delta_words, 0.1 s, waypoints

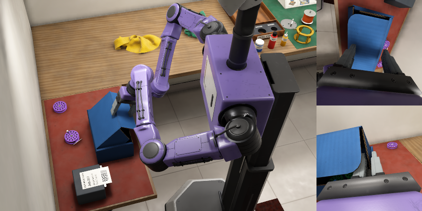R -161 1300 1154, -95 16 -28, -28 -1 96, 16. L -116 1234 1037, -40 91 -11, -87 -42 -25, 68. Base. Camera 1429, 2 75 66, 100 -3 0

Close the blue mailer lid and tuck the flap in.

R away 1 tipaway 0 open 1 L left 2 near 1 tipaway 0 B500500500
